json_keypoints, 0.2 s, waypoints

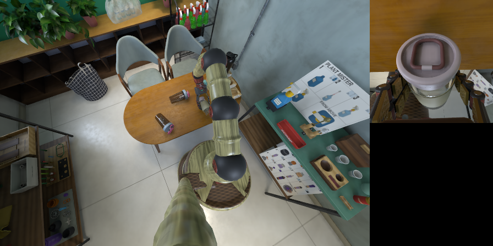R 545 -48 95, -61 -20 -77, 32 -95 0, 74. Camera 37 185 1058, 35 -4 -93, -11 -99 0
{"arm": {"points": [618.3, -23.6, 187.5, 530.4, -3.7, 95.4, 560.2, -92.4, 95.3]}}

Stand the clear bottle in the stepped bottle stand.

{"arm": {"points": [617.8, -35.6, 195.0, 537.4, -18.6, 98.0, 562.9, -99.0, 99.4]}}
